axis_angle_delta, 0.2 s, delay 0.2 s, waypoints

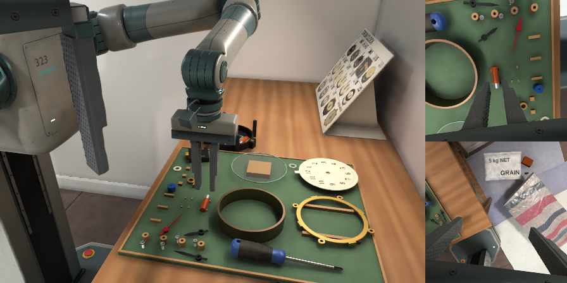R 427 -488 349, 0 0 -100, -58 -82 0, 128. L 479 -67 65, -1 0 -100, -100 -1 1, 22. Base. Camera 626 -665 508, -19 86 -48, 98 21 0

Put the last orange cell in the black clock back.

right position: 0.0 0.0 0.0
left position: 0.0 -0.1 -0.5; rotation: -0.71 -0.34 -0.61 0.3
base: 0.0 0.0 0.0
